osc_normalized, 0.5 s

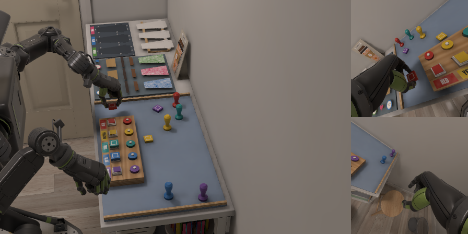R 324 -381 1029, 0 0 -100, 99 -13 0, 27, tips 15 18 124, 15 76 126, 6 43 74, -10 40 66, -22 39 59. L 408 216 871, 1 0 -100, -100 -7 -1, 15, tips 15 -25 125, 15 -67 126, 7 -44 67, -9 -40 59, -21 -40 53. Base. Camera 368 -1354 2046, 14 77 -62, 98 -17 1

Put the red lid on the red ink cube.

[0.003, -0.005, -0.003, 0.000, 0.000, 0.000, 0.45, 0.000, 0.000, 0.000, 0.000, 0.000, 0.000, 0.000, 0.000, 0.000, 0.000, 0.000, 0.000, 0.000, 0.000, 0.000, -0.057, -0.446, 0.046, 0.000, 0.015, -0.103, 0.99, 0.000, 0.000, 0.000, 0.000, 0.000, 0.000, 0.000, -0.006, -0.009, -0.006, -0.005, -0.009, -0.001, -0.001, -0.007, 0.000, 0.000, 0.000]
